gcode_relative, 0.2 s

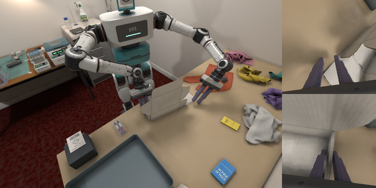R 499 -82 30, 42 2 -91, 4 -100 0, 22. L 562 247 33, 6 -58 -81, -39 -76 51, 32. Base. Camera 945 -246 676, -67 21 -71, 38 92 -8

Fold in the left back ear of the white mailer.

T1 G91 G1 X-0.1 Y0.0 Z-0.5
T2 G91 G1 X2.5 Y-5.7 Z-0.1 A2.8 B7.7 C9.9 S32.4
